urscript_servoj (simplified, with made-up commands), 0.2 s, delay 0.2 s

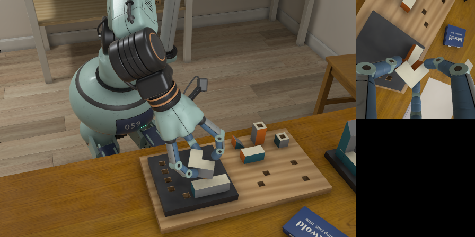R joints 23 12 87 36 64 -26, 556 -95 124, 30 36 -88, 95 -24 22, 49, tips 0 -36 146, 22 13 144, -30 19 146. Torso joints 30. Base. Camera 979 -424 658, -65 42 -63, 53 85 1
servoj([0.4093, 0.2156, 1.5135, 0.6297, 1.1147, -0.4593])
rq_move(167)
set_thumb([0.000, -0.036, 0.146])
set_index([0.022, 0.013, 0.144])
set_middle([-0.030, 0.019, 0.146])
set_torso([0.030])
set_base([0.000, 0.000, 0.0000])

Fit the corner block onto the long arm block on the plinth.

servoj([0.5260, 0.3843, 1.3114, 0.6453, 1.4017, -0.8873])
rq_move(195)
set_thumb([0.000, -0.029, 0.145])
set_middle([-0.024, 0.009, 0.143])
